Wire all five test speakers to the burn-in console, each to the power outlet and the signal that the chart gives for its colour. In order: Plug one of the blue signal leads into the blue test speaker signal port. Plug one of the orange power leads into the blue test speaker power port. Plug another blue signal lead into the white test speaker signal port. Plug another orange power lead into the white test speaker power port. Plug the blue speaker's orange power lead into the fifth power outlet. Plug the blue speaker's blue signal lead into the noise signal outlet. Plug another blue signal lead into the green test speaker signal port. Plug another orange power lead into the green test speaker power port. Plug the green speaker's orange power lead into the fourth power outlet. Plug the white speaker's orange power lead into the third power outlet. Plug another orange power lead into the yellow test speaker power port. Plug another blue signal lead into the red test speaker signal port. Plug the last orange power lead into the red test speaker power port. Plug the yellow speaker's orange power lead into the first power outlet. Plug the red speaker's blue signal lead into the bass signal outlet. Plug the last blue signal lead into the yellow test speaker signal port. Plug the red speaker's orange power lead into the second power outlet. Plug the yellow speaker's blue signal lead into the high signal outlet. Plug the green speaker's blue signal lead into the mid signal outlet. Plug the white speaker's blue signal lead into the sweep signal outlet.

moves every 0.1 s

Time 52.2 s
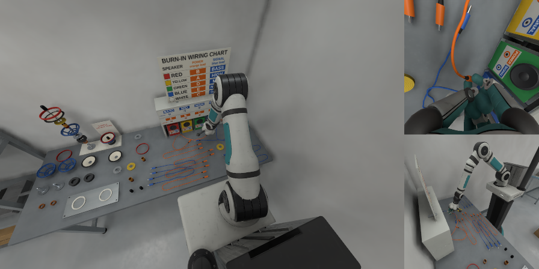C553 R510713418490590542533463587022t500535567i488514589m507502639r487505641l517504582e523566344

R521504508510489500500
R524505513512488499500
R524509518513487498500
R516511521511490498500
R506510521507494498500
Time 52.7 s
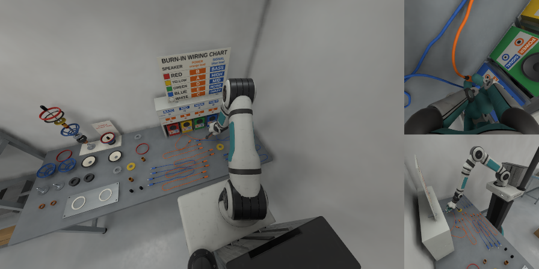C553 R520717427482581556514446583021t500534566i488514589m507502639r486505641l517504582e531573349

R500507516
R498503510
R498501505
hold
hold
hold
